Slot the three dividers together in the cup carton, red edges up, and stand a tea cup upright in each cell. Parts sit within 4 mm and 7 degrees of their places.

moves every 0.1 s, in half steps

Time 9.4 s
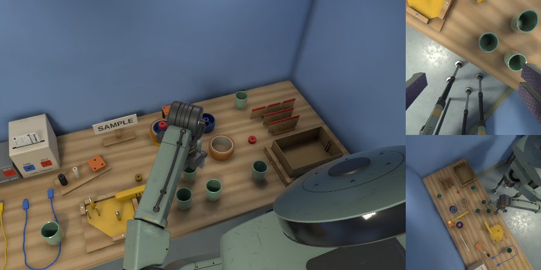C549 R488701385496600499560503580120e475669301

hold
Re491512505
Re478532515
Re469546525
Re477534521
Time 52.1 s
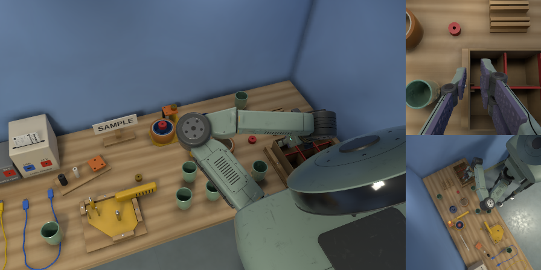C549 R574727441484589543593500536020e495678408

R454504462466500489500e444520449
R457508464468500488500e450518448
R457514466466500489500e456508446
R461518467466500489500e464520457
R468524470468498488500
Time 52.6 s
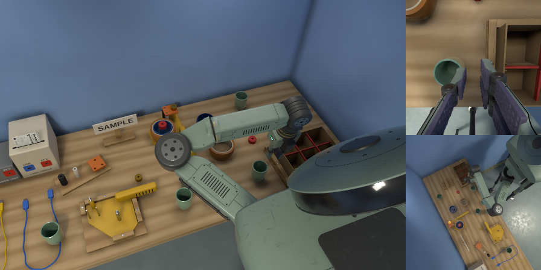C549 R562730431495599514594500535020e482682394

R473528478472498490500
R482524484479500493500
R491516491487500496500
R495508497494500499500
hold
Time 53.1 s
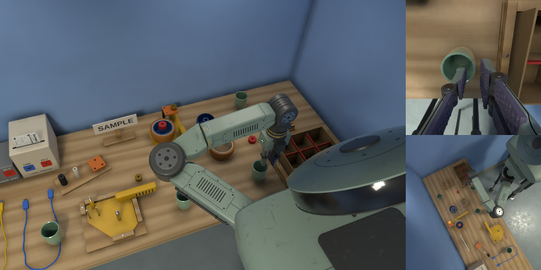C549 R559735428500600500593500536020e478689390

hold
R500502500
R500516500
R500528502500500500480
R500522502
R500510500
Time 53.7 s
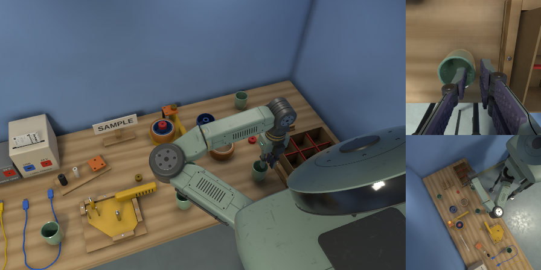C549 R559739429500600500593500536017e478691391

hold
hold
hold
hold
hold
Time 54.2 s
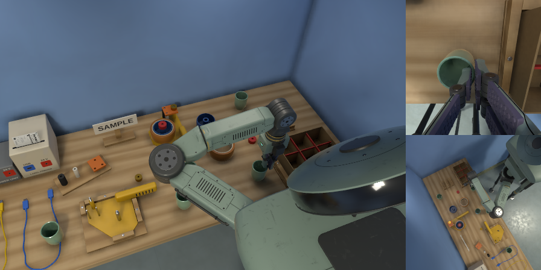C549 R559739429500600500593500536003e478691390

R500484500
R500464500
R500440500e506440485
R502422502e512424482
R508410503e518440496
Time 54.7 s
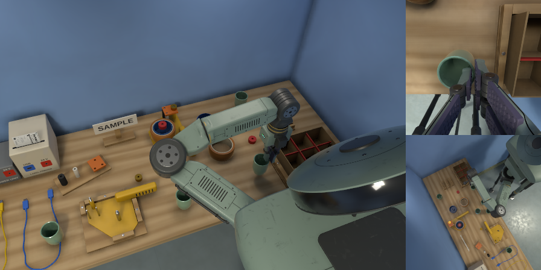C549 R559727429500600500593500536003e479681388

R521414505e526452512
R552444509e542456539
R581480515e556476569
R596500519e566486580
R596508521e569484571
